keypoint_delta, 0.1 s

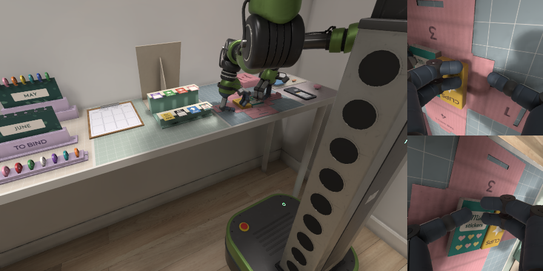R 234 381 836, -34 86 -39, -56 -51 -65, 10, tips 0 -12 126, 12 15 131, -12 15 131. L 135 390 800, 39 91 17, -83 42 -36, 30, tips 0 24 129, 12 -23 131, -12 -24 131. Base. Camera 1199, -2 55 84, 100 3 0

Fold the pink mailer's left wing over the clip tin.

R500504499503502502498497496t500495505i500500500m500500500 L505501502496502498503498501t500502501i500500500m500500500 B500500500
